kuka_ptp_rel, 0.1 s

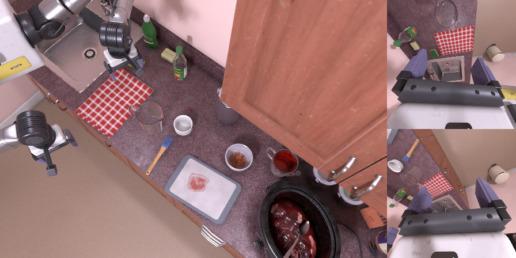R joints 98 2 -77 78 -84 104 -103, 511 80 469, 0 0 -100, 0 -100 0, 94. L joints -6 113 21 123 116 -89 38, 359 395 482, 0 0 -100, 0 -100 0, 94. Torso joints 628. Base. Camera 1012 270 1424, -33 20 -92, 51 86 1

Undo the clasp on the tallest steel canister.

; hold
